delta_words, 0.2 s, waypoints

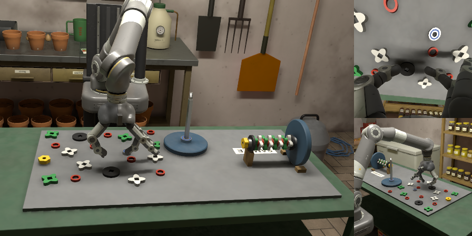R -135 649 1120, 2 100 -6, 96 0 28, 55, tips 0 -41 164, 30 123 159, 0 38 166, -30 122 159. Base. Camera 713, 4 41 91, 100 -9 0

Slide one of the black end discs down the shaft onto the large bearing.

R left 5 down 1 near 32 tipaway 3 cw 1 tipleft 1 open 1t500500500i500503498m500500500r500504496 B500500500
